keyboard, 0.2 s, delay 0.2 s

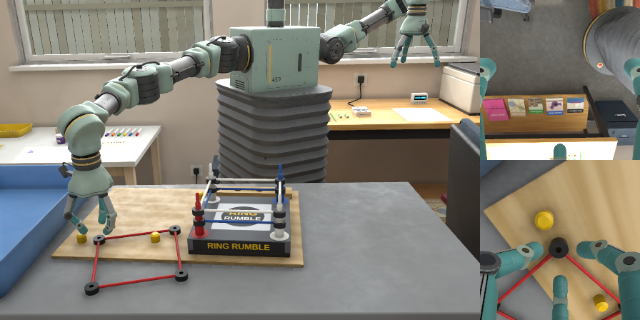R -340 472 882, -1 100 5, 89 -1 46, 43, tips 0 -30 147, 26 14 147, -25 15 147. L 576 200 1487, -1 100 0, -88 -1 -47, 142, tips 0 82 147, 71 -41 147, -71 -41 147. Base. Camera 528, -1 34 94, 100 2 0

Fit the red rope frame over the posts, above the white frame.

R> a1 f6 w1 x1
